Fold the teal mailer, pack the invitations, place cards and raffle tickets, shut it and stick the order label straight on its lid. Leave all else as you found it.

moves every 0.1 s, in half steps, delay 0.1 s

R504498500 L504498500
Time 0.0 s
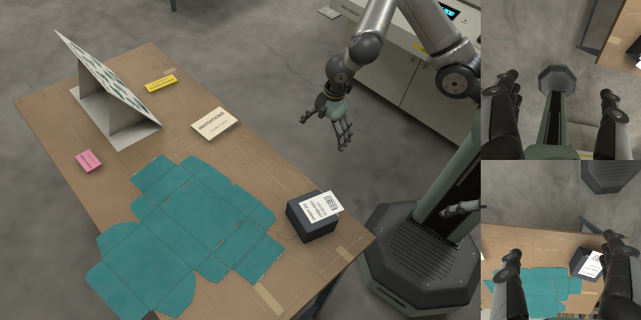C552 R565712444500600500577500436126t500425645i523574647m500574647r477574647e607621505 L637694351500600501423500564126t500576645i523426647m500426647r477426647e714613343

R504494500 L504494500
R502484500e498488496 L502486500e496488500
R502472502e496474498 L502474500e496474500
R504460502e496462498 L504462502e496462500
R504452500e500456496 L504452502e498458502
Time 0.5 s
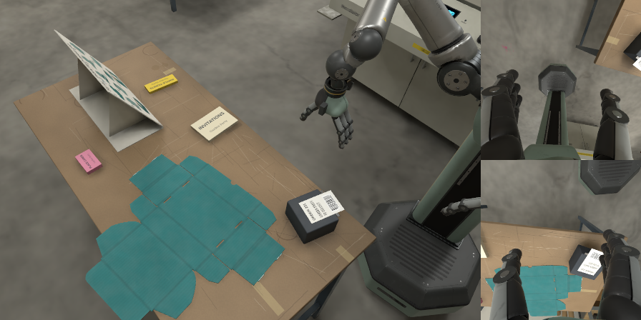C552 R565708444500600500577500436126t500425645i523574647m500574647r477574647e607618505 L637690351500600501423500564126t500576645i523426647m500426647r477426647e714610344

R504446500e502452494 L504446500e498456506
R502450500e500456496 L504450500e496458504
R502456500e498458496 L504456500e496460502
R502458502e498460496 L502460500e496462500
R504458502e498460498 L502458500e496460502
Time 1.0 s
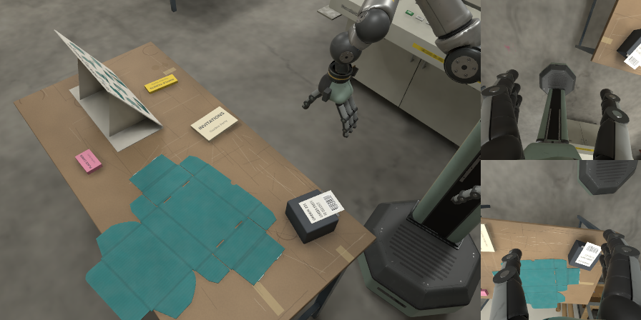C552 R565695444500600499577500436126t500425645i523574647m500574647r477574647e607606505 L637677351500600501423500564126t500576645i523426647m500426647r477426647e714598344

R504456500e498460498 L504458502e496460500
R504458500e498460496 L504458502e496460500
R502458500e498458496 L504458500e496460500
R502458502e498460496 L504458500e496460500
R502456500e498460496 L504458500e496460500
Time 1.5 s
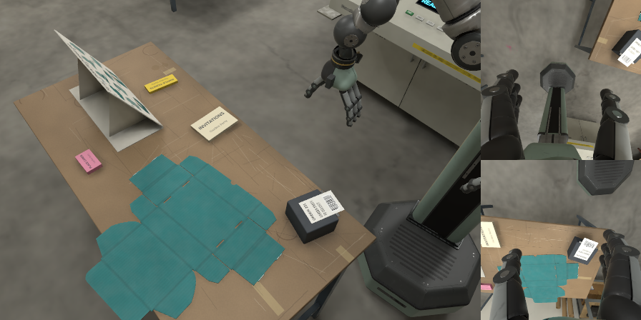C552 R565684444500600499577500436126t500425645i523574647m500574647r477574647e607595505 L637665351500600501423500564126t500576645i523426647m500426647r477426647e714586344

R504458500e498460496 L504460502e496462500
R504456500e498460496 L504458502e496460502
R504460502e496462498 L504462500e496462500
R504472502e492468498 L504474500e494468494
R504486500e492482496 L504486500e494482494
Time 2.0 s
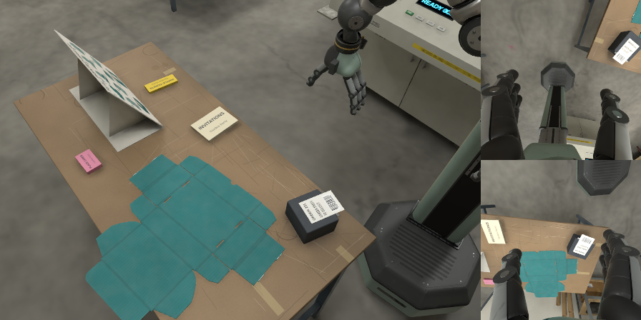C552 R565673444500600499577500436126t500425645i523574647m500574647r477574647e607584505 L637655351500600501423500564126t500576645i523426647m500426647r477426647e714575344

Re496494496
L502498500
hold
hold
L534518474t500499500i500501500m500501500r500501500
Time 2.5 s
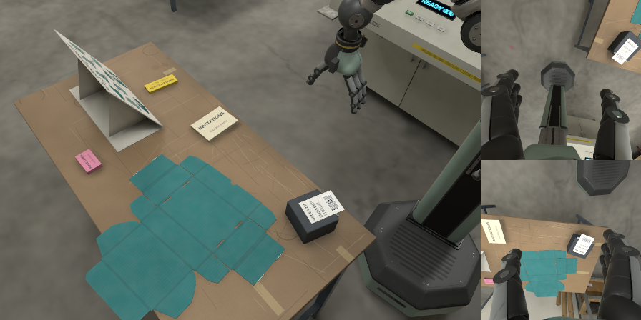C552 R565672444500600500577500436126t500425645i523574647m500574647r477574647e607581505 L637654351500600501423500564126t500576645i523426647m500426647r477426647e714573343

L563540446t500496500i500504500m500504500r500504500
L576550433t500492500i500507500m500507500r500507500
L574548433t500490500i500509500m500509500r500509500
L574548435t500490500i500510500m500510500r500510500
L570546440t500491500i500511500m500511500r500511500
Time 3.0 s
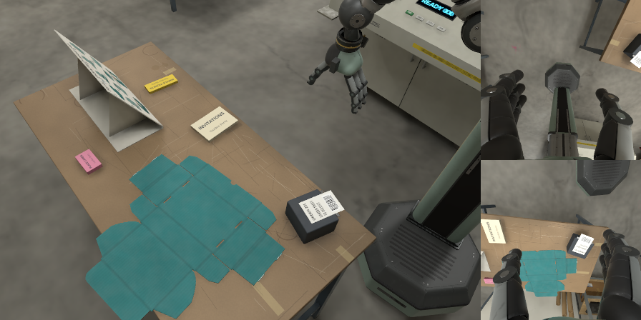C552 R565672443500600500577500436126t500425645i523574647m500574647r477574647e607581505 L653665336500600501423499564113t500566645i523435647m500435647r477435647e726577331

L570548440t500493500i500511500m500511500r500511500
R502498502 L570546438t500494500i500511500m500511500r500511500e554522469
L572546435t500494500i500511500m500511500r500511500e554522473
L572546437t500493500i500511500m500511500r500511500e555526475
L572548437t500492499i500511500m500511500r500511500e553530475
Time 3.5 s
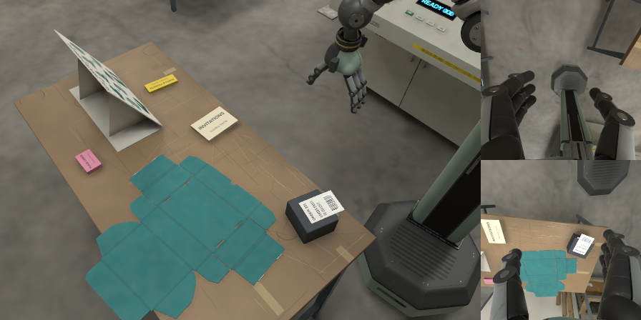C552 R565672444500600499577500436126t500425645i523574647m500574647r477574647e607581505 L671679319500600501423499564087t500557646i523452647m500452647r477452647e743584320

L570546436t500491499i500510500m500510500r500510500e554540471
L570546438t500490500i500505500m500505500r500505500e554550469
L574550437t500490500i500504500m500504500r500504500
L570548438t500490500
L565542442t500500499
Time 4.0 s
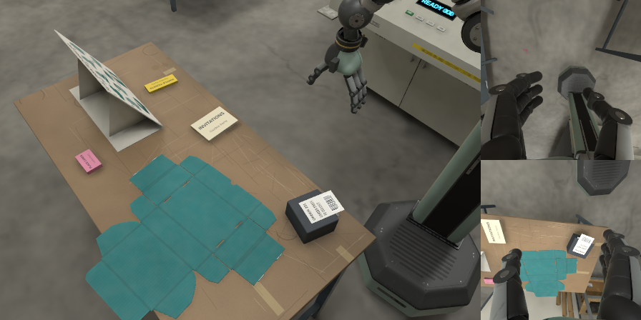C552 R565672443500600499577500436126t500425645i523574647m500574647r477574647e607581505 L690692301500600501423499564064t500544645i523463647m500463647r477463647e759595313

L540524465t500492499i500506499m500506499r500506499e523528491
L515508489t500498500i500501500m500501500r500501500
Lt500497500i500501500m500501500r500501500
Lt500498500i500498500m500498500r500498500
Li500498500m500498500r500498500
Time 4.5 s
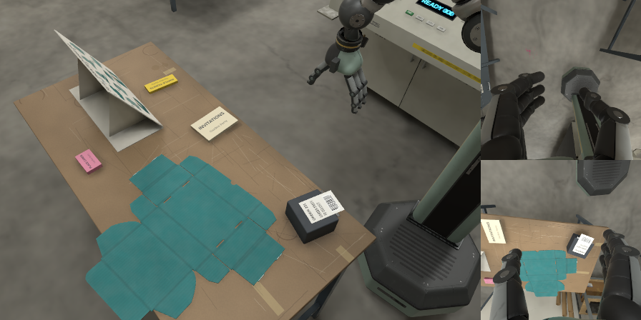C552 R565672443500600500577500436126t500425645i523574647m500574647r477574647e607581505 L697697294500600501423499564055t500539645i523466647m500466647r477466647e766601311

Lt500499500
L504496502
hold
hold
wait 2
R502500504498502500500
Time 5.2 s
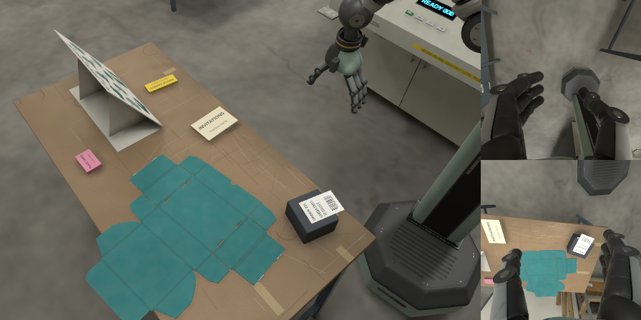C552 R565672443500600500577500436126t500425645i523574647m500574647r477574647e607581505 L697697294500600500423500564056t500538645i523464647m500464647r477464647e766601311

R500504506496508500500
R499508510496514498500
R497512512494518496500
R497516512492522495500
R499522514490526493500
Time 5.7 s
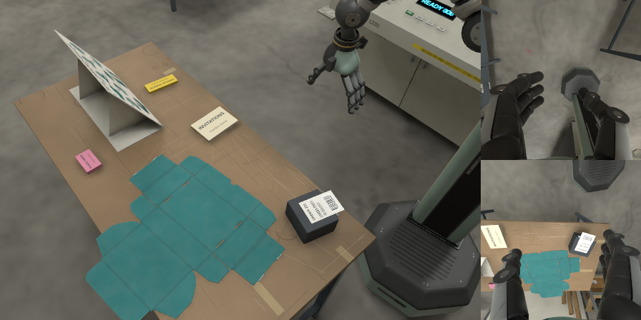C552 R565674445501600496571496429126t500425645i523574647m500574647r477574647e606585508 L697697294500600500423500564056t500538645i523464647m500464647r477464647e766601311

R501528514489530491500 L502498502
R503534510487534489500
R504540504487536487500e484562533
R508546496487536485500e480572529
R511552487489538481500e477576523
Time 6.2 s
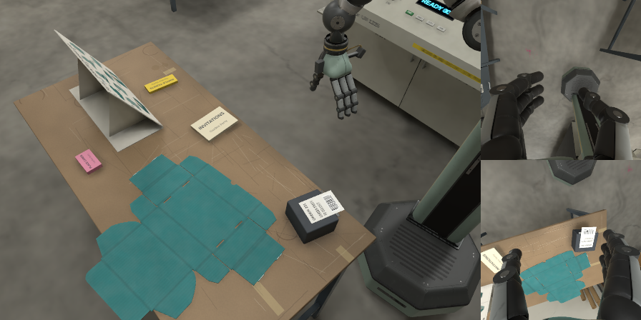C552 R564683447508598483546481413126t500425645i523574647m500574647r477574647e604598518 L697697294500600500423499564056t500538645i523464647m500464647r477464647e766600311

R519558477489538477500e475584518
R524560466491536477500e472586508
R529560454492536474500e470590500
R534558440494532472500e463592482
R542556427496528472500e460592472
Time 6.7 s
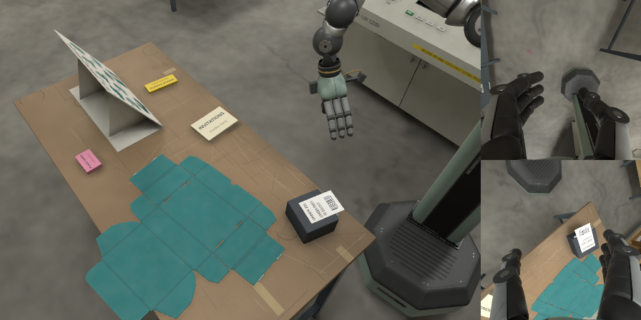C552 R568697441519593470511468406126t500425645i523574647m500574647r477574647e597620522 L697697294500600500423500564056t500538645i523464647m500464647r477464647e766600311

R547552417500526472500
R552546409502522472500
R558538404506520474500e458566434
R560530402511516479500e459556420
R560520402513512483500e456542407
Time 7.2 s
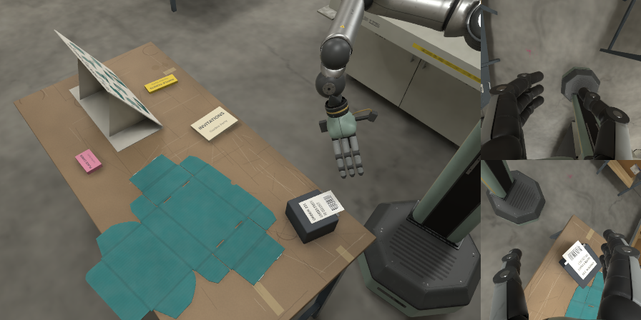C552 R582713417537585463476470407126t500425645i523574647m500574647r477574647e587641509 L697697294500600500423500564056t500538645i523464647m500464647r477464647e766600311

R564520406517510485500e462528402
R561512412517510491500e466514400
R557506420520508497500e469500394
R550502431522508503500e475486393
R540498439521508509500e482474399
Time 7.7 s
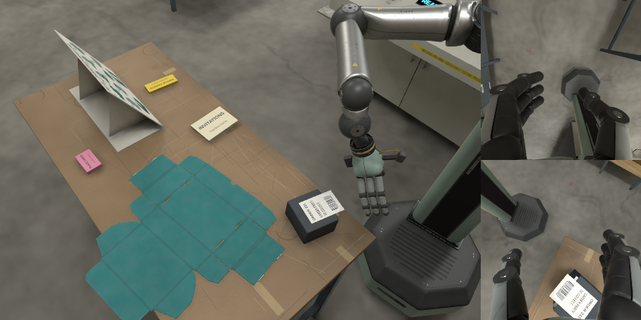C552 R596718393544585472465487407126t500425645i523574647m500574647r477574647e577647483 L697697294500600500423500564056t500538645i523464647m500464647r477464647e766600311

R533496448521508511500e490470404
R525494456519508515500e494462408
R516492461519508519500e502454410
R506490468517510521500e507448417
R500490474513510521500e510448431
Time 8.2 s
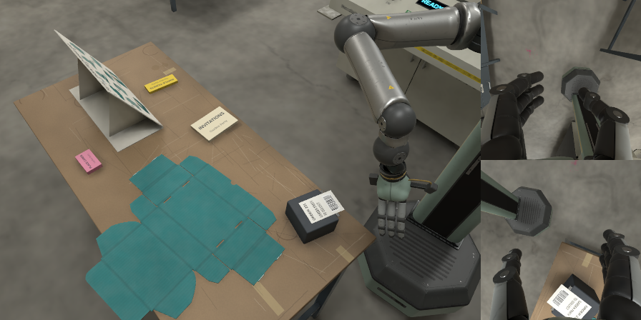C552 R605717377532594488457503410126t500425645i523574647m500574647r477574647e575638458 L697697294500600500423500564056t500538645i523464647m500464647r477464647e766600311

R495488480511510523500e514452437
R489486483509510523500e517452443
R485486487509510521500e515456453
R483486489507508520500e516462459
R486488493505508516500e514468469
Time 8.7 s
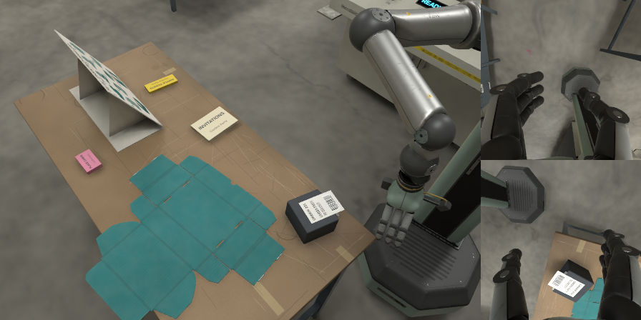C552 R603715371512599497448504415126t500425645i523574647m500574647r477574647e578624442 L697697294500600500423500564056t500538645i523464647m500464647r477464647e766600311

R488488495503506514500e513474475
R492490498503504510500e511482479
R494492500502502506500e507488486
R498496500500502504500
hold
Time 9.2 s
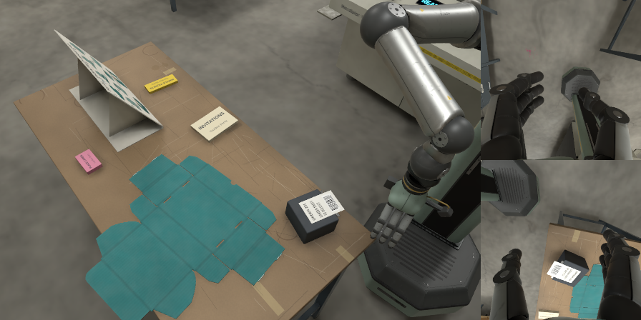C552 R599712369501600500444501417126t500425645i523574647m500574647r477574647e581618437 L697697294500600500423500564056t500538645i523464647m500464647r477464647e766600311

hold
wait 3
R502496504
hold
R500498504
hold
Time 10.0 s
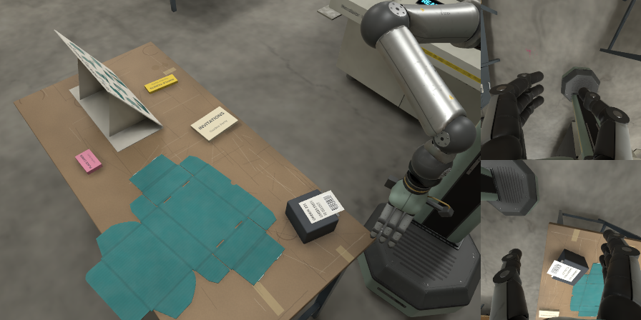C552 R599712369500600500443500418126t500425645i523574647m500574647r477574647e581618437 L697697294500600500423499564056t500538645i523464647m500464647r477464647e766600311

hold
hold
B501495499
B503486498
B506476497
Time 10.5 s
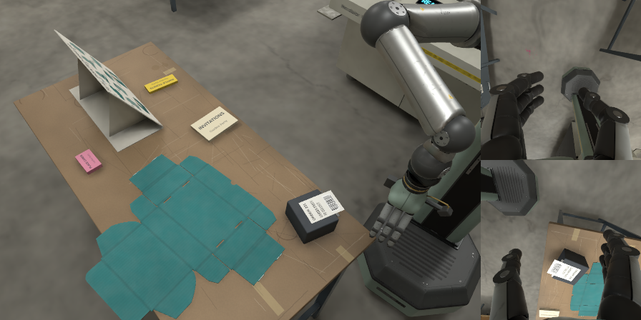C552 R599712370499600500443500418126t500425645i523574647m500574647r477574647e580618437 L697697294499600501423499564056t500538645i523464647m500464647r477464647e765600312

B508467495
B510460494
B512452493
B513447492
B514440491
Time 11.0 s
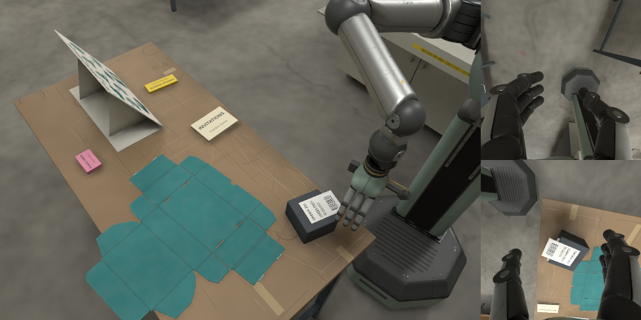C552 R580712381500600500441500419126t500425645i523574647m500574647r477574647e563618449 L676697304500600500424500565056t500538645i523464647m500464647r477464647e745600319

B515437491
B515436491
B515434490
B516433490
B516434490
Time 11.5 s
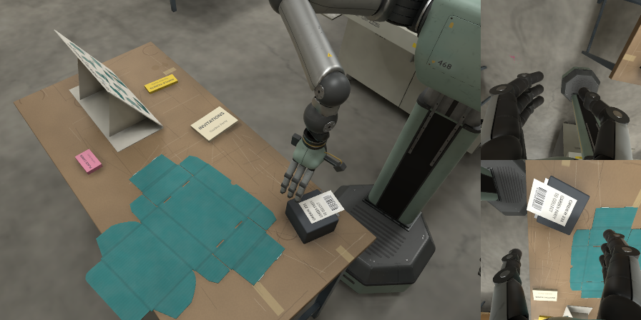C552 R546712402500600500438500421126t500425645i523574647m500574647r477574647e532618470 L640697321500600500427500568056t500538645i523464647m500464647r477464647e710600334

B515438491
B514442491
B513447492
B511453493
B509461495
